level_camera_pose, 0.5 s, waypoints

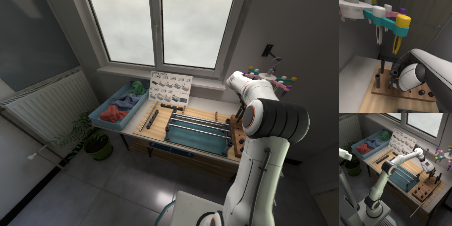R 544 523 612, 18 93 33, 87 0 -49, 13, tips 21 49 176, 34 83 178, 9 83 178, -14 59 80, -31 59 72. Base. Camera 731, 0 68 73, 100 0 0
R636631403518593533587500451013t500500500i500500500m500500500r500500500l500500500 B500500500

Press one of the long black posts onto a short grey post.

R633622403518593533587500451000t503525491i497487495m500489494r500501499l501500500
